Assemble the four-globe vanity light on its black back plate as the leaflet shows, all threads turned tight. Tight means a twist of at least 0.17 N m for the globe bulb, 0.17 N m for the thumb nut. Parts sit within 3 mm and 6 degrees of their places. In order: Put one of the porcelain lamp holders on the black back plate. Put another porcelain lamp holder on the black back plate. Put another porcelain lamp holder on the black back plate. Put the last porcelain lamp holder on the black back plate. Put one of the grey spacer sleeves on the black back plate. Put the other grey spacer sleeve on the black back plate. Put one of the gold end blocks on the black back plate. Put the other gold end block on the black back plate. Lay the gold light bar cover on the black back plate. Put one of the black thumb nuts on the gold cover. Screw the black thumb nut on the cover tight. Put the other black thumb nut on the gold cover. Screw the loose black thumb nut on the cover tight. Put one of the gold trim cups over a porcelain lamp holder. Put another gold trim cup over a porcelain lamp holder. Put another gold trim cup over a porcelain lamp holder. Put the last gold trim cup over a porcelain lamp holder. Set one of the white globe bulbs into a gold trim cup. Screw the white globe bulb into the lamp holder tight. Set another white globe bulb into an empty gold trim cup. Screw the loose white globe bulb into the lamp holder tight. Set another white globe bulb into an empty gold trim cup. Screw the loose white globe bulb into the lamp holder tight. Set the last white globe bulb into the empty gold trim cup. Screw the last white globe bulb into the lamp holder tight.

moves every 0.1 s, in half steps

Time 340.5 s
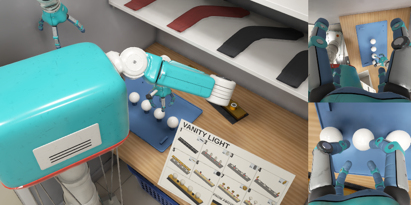C547 R512763490504599490486510599050t500468623i532500623m500532623r468500623e560693444 L422663484499593536503464593126t500573623i573500623m500427623r427500623e366594423

hold
R499502498t500496500i504500500m500504500r497500500
R496510497503500501500t500495500i505500500m500505500r495500500
R494522497505500502500m500505500
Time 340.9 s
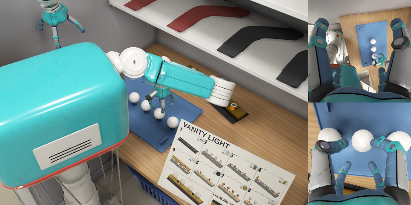C547 R511765489503600491486509599057t500464623i535500623m500535623r465500623e560694443 L422663484499593536503464593126t500573623i573500623m500427623r427500623e366594423

R491530496505500502500
R492536493507502501500t500499500
R492536490507502501500
R495530491
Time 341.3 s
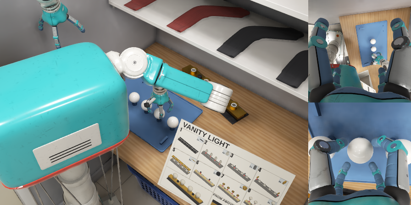C547 R510773488502600496487504599061t500463623i537500623m500537623r463500623e558699440 L422663484499593536503464593126t500573623i573500623m500427623r427500623e366594423

R497520495503500501500
R498508497
hold
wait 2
Rt500505500i495500500m500495500r505500500
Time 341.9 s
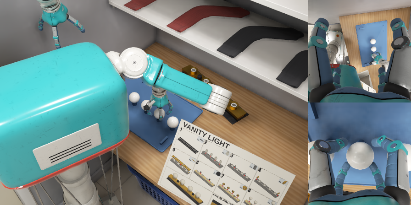C547 R509775488502600497487503599061t500463623i537500623m500537623r463500623e557700439 L422663484499593536503464593126t500573623i573500623m500427623r427500623e366594423

hold
Ri495500500m500495500r505500500
Rt500504500i495500500m500495500r505500500
Rt500504500i495500500m500495500r505500500
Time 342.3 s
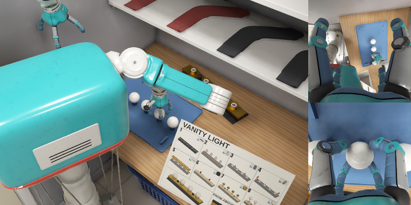C547 R509775488502600497487503599050t500468623i532500623m500532623r468500623e557700439 L422663484499593536503464593126t500573623i573500623m500427623r427500623e366594423

Rt500504500i495500500m500495500r505500500
Rt500501500i497500499m500497499r503500499
Rt500505498i491500497m500490497r510500497
Rt500510496i484500494m500484494r516500494
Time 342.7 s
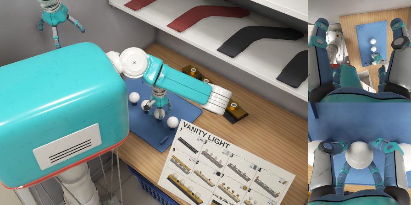C547 R509775488502600497487503599047t500470623i530500623m500530623r470500623e557700439 L422663484499593536503464593126t500573623i573500623m500427623r427500623e366594423

Rt500512496i483500494m500483494r518500494
R500490500i483500494r517500494
R499478503
R498464505503506496500
